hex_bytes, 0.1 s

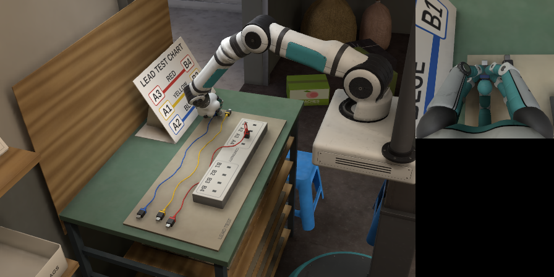R -50 1092 1721, 27 73 62, 30 55 -78, 18, tips 0 -14 146, 13 -3 145, 10 12 150, 13 -17 93, -15 -6 150. Base. Camera 1122, -4 58 81, 100 8 0

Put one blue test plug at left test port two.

8237F57DB80A7BD811FA3800800800800800800800800800800800800800800800800800800
